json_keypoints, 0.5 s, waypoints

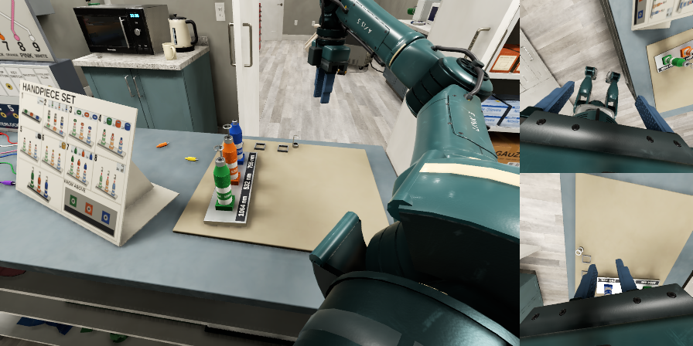R 391 -622 231, 1 1 -100, -82 57 0, 34. L 352 7 401, 0 0 -100, 0 -100 0, 110. Base. Head -47 38. Camera 88 -63 456, 54 -58 -62, -73 -68 0
{"right": {"points": [390.5, -623.6, 350.6, 413.5, -637.6, 230.6, 369.0, -606.9, 230.7]}, "left": {"points": [352.1, 7.2, 521.3, 352.2, -57.9, 401.3, 352.2, 72.1, 401.2]}, "base": [0.0, 0.0, 0.000], "head": [-0.819, 0.664]}

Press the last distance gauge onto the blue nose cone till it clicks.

{"right": {"points": [361.5, -689.4, 349.1, 380.8, -708.1, 229.0, 343.3, -669.1, 229.1]}, "left": {"points": [352.4, 7.2, 521.2, 352.5, -57.9, 401.2, 352.4, 72.1, 401.2]}, "base": [0.1, 0.0, 0.000]}
